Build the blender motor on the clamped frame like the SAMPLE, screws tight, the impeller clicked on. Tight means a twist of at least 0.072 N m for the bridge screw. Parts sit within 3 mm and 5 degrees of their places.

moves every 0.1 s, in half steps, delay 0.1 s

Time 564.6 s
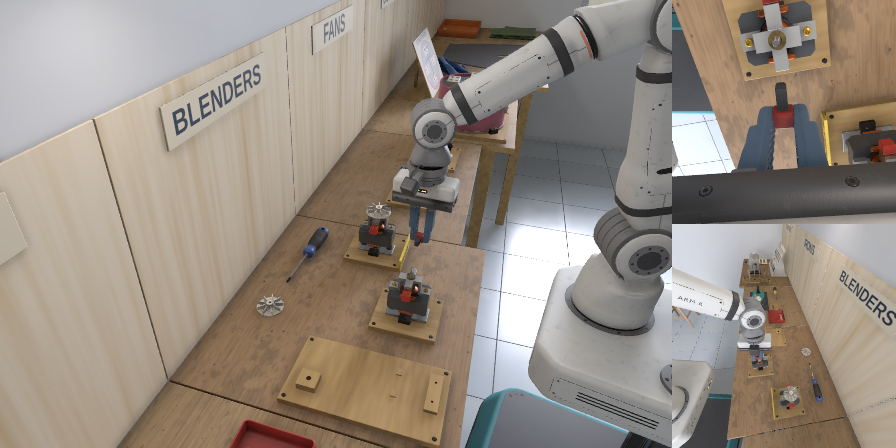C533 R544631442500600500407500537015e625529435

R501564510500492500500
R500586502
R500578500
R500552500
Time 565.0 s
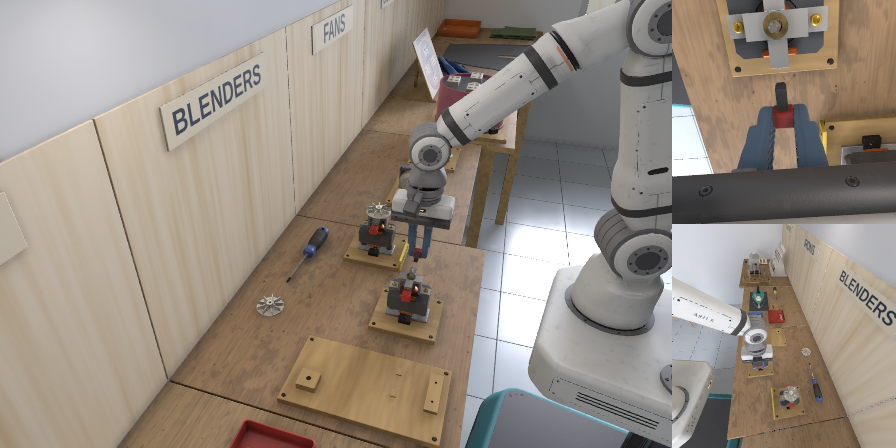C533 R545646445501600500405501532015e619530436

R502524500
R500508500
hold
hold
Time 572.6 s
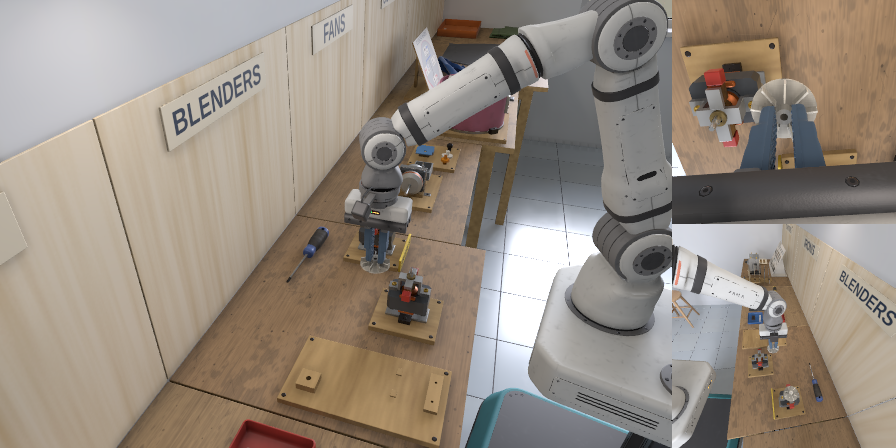C533 R525634430499600500405500532012e608534432

R560500493
R528518497
R508518500
hold
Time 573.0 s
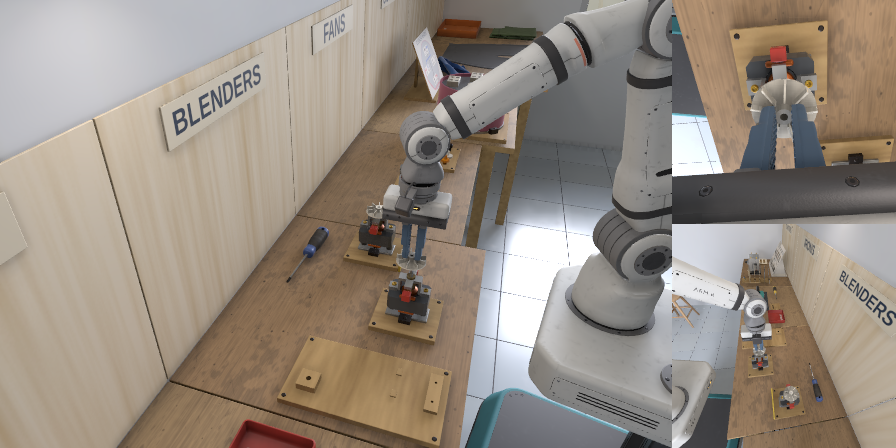C533 R539633429500600500405500532012e620530432

hold
hold
R500504500
R502508500
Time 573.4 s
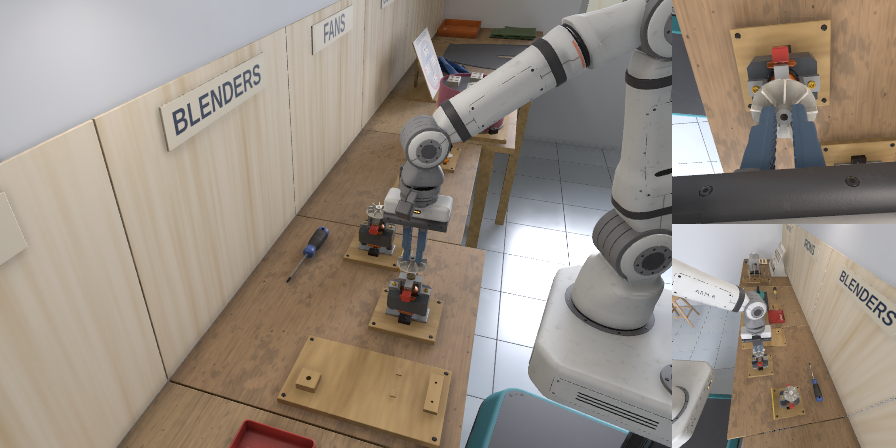C533 R539634429500600500405500532012e620530432

R501508498
R500508498
R500510500
R500514500
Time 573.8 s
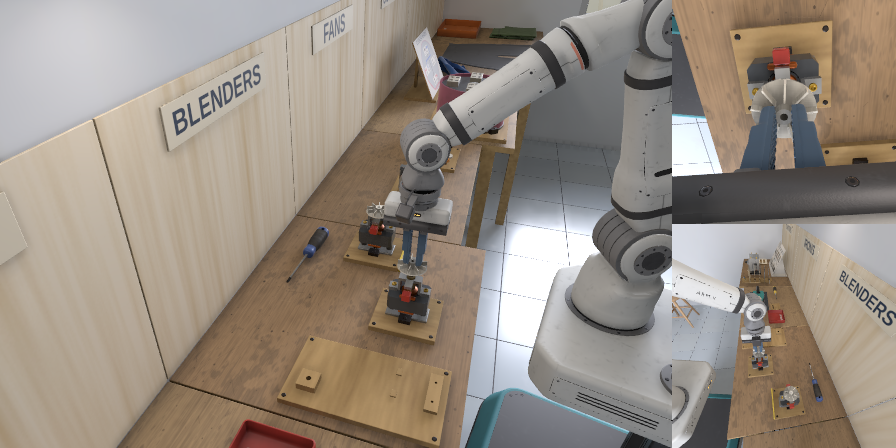C533 R539636428500600500405500532012e619530432

R500510500
hold
hold
R500506500
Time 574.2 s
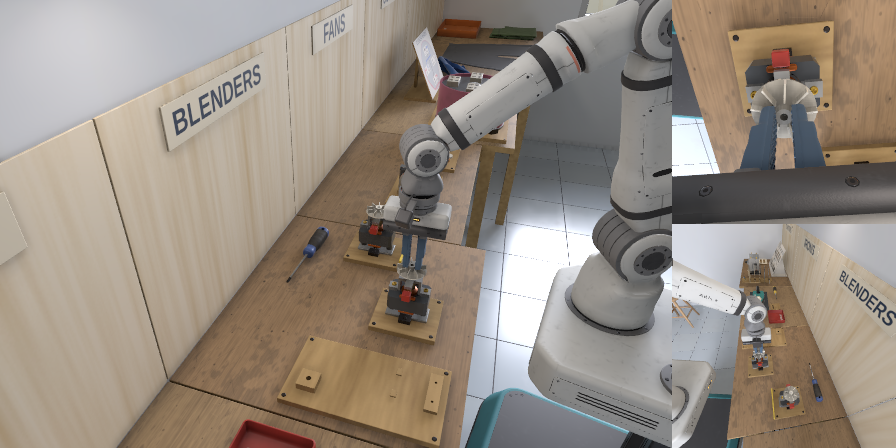C533 R539638428500600500405500532012e618531432

R500514500
R500516500
R502516500
R502520500
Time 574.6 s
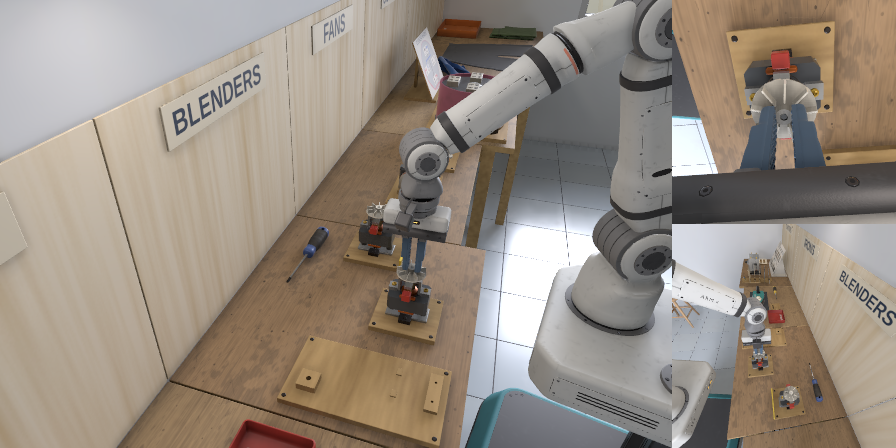C533 R539640428500600500405500532012e617531432

R500524500
R500526500
R500528500
hold
hold
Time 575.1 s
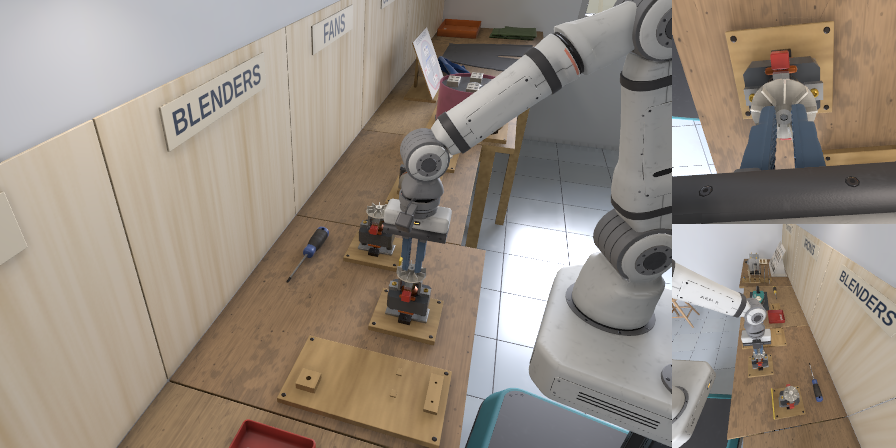C533 R539640428500600500405500532012e616531432

R502518500
R502510500
R502504500
R500498500
R500496500
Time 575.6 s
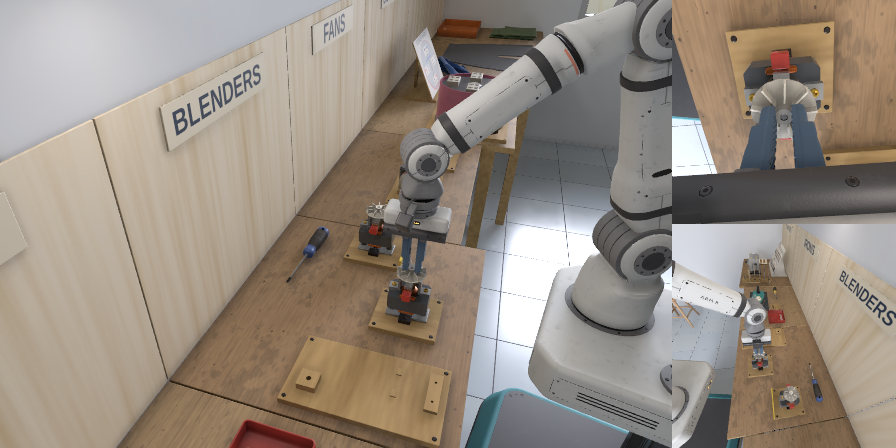C533 R539640428500600500405500532012e617531432

R500494500
hold
R502494500
hold
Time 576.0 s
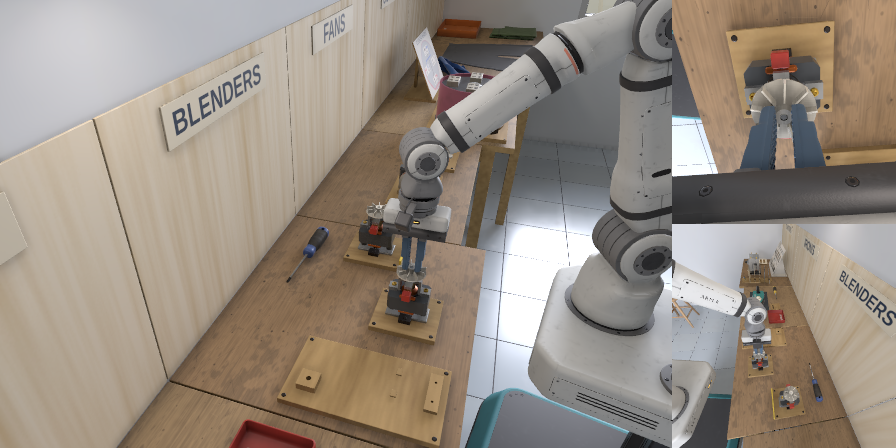C533 R539639429500600500405500532012e617531432

hold
R500500500
R500502500500500500518
hold
hold
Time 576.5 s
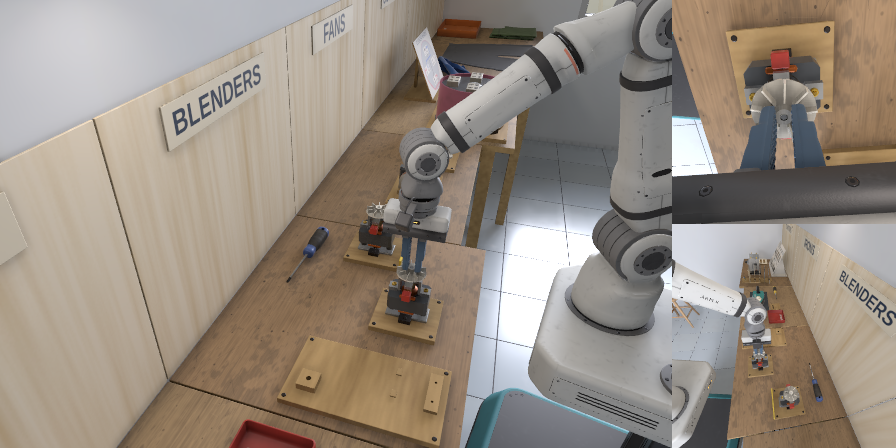C533 R539640429500600500405500532015e617531432

hold
hold
hold
R500480500
R500454500
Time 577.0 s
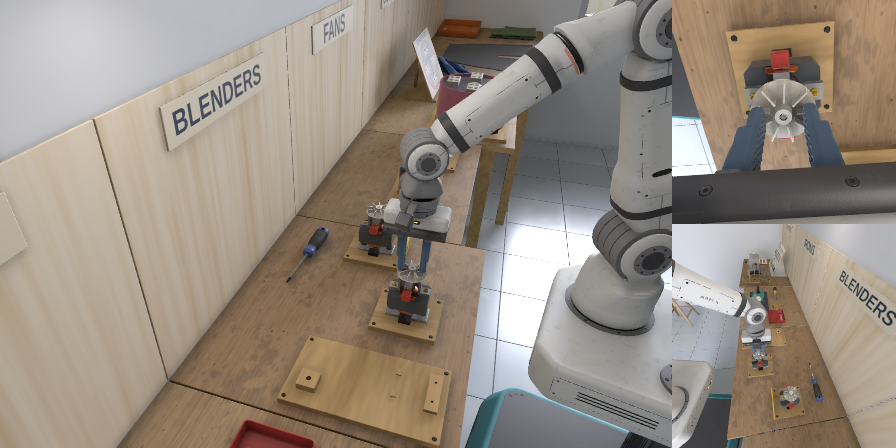C533 R539640428500600500405500532030e617531432

R502424500
R500408500
R500418500
R500442500
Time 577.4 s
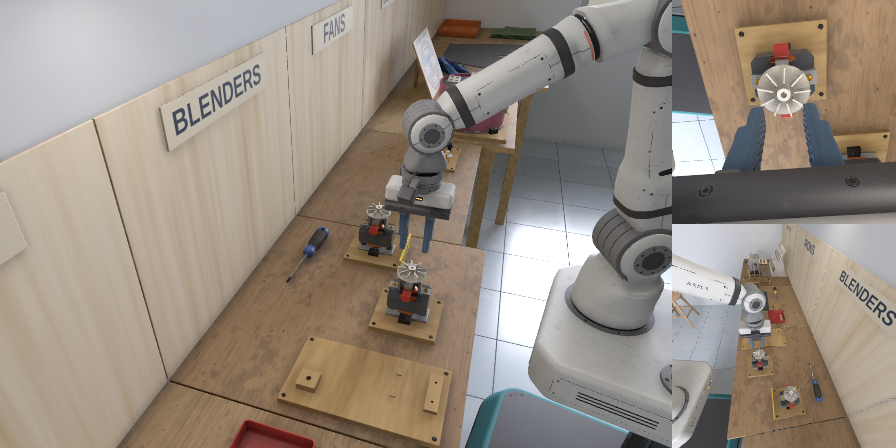C533 R539625428500600500405500532030e624529432

R500470500
hold
hold
hold
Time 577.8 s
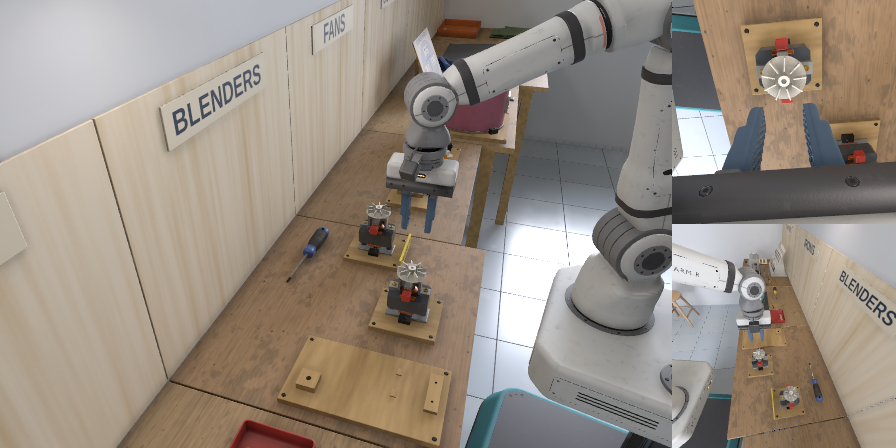C533 R539617428500600500405500532030e627529433

hold
hold
hold
hold
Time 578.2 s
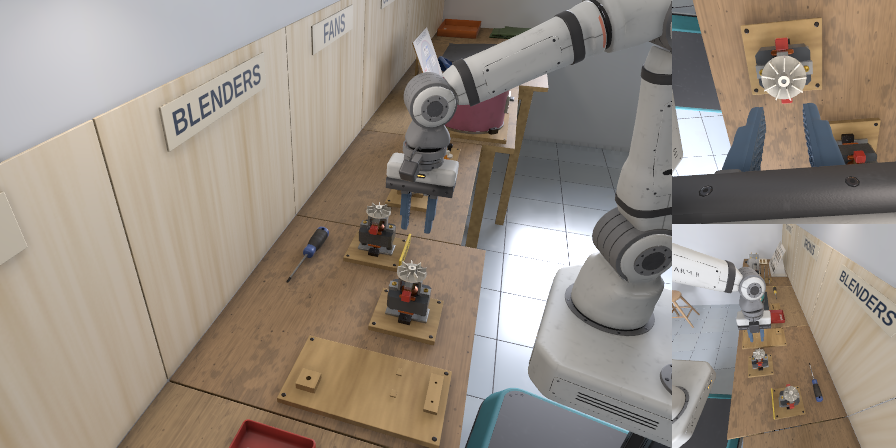C533 R539617428500600500405500532030e627529433

hold
hold
hold
hold
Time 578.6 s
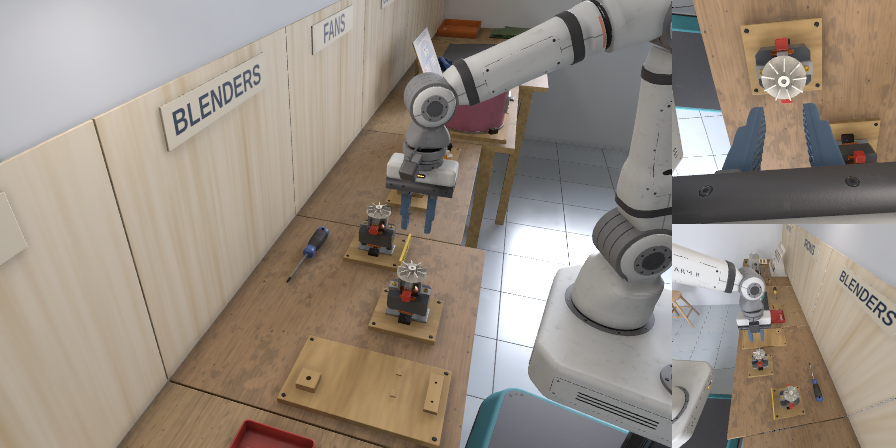C533 R539617428500600500405500532030e627529433

done
